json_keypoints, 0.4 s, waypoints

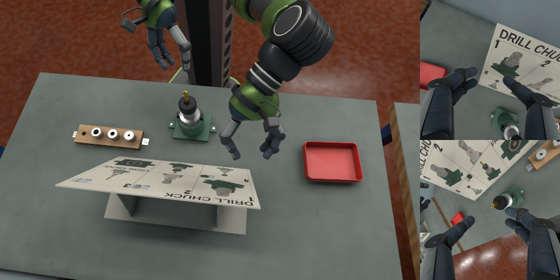R 397 258 291, 27 40 -87, -10 -89 -44, 53, tips 0 -36 145, 12 34 147, -12 34 147. L 496 513 274, 41 29 -86, 65 -76 5, 44, tips 0 32 145, 12 -30 147, -12 -30 147. Base. Camera 681 542 762, -31 -22 -93, -52 85 -3
{"right": {"points": [364.5, 209.5, 395.6, 400.5, 290.7, 307.0, 393.4, 225.5, 274.6], "thumb": [0.0, -35.9, 145.4], "index": [11.5, 34.4, 147.1], "middle": [-11.5, 34.4, 147.1]}, "left": {"points": [446.0, 478.2, 377.1, 516.4, 488.3, 275.3, 474.8, 537.3, 271.7], "thumb": [0.0, 31.6, 145.3], "index": [11.5, -29.9, 146.7], "middle": [-11.5, -29.9, 146.7]}, "base": [0.0, 0.0, 0.000]}

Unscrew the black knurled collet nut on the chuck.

{"right": {"points": [406.8, 278.6, 371.0, 424.7, 317.4, 253.1, 401.2, 248.3, 249.4], "thumb": [0.0, -35.6, 145.6], "index": [11.5, 34.5, 147.1], "middle": [-11.5, 34.5, 147.1]}, "left": {"points": [445.8, 479.1, 376.7, 516.4, 488.9, 274.9, 474.6, 538.3, 271.3], "thumb": [0.0, 31.8, 145.3], "index": [11.5, -30.2, 146.8], "middle": [-11.5, -30.2, 146.8]}, "base": [0.2, 0.0, 0.000]}
